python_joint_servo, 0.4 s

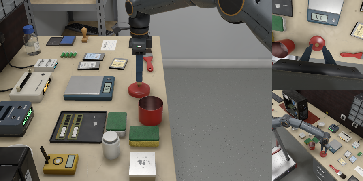R joints -36 59 53 0 68 -55, 693 460 78, 0 0 -100, 100 0 0, 46. Torso joints 592. Camera -253 445 639, 83 2 -56, 2 -100 -1
arm.servo_j([-0.623, 1.030, 0.929, 0.003, 1.178, -0.952])
arm.gripper.move(0.046)
torso.move(0.592)

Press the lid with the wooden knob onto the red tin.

arm.servo_j([-0.624, 1.038, 0.949, 0.002, 1.147, -0.951])
